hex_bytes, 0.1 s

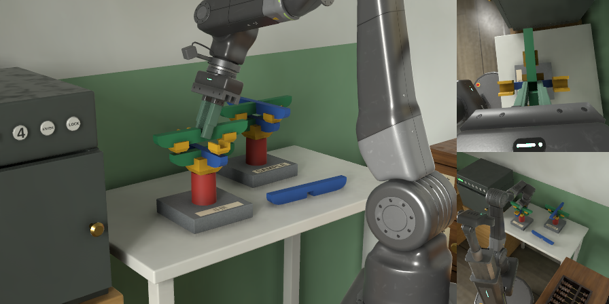R -55 345 1314, -31 92 -23, -59 0 81, 18. Base. Camera 1310, 0 28 96, 100 1 0

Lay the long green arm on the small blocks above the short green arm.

7F57FF829800800800FEF800800800
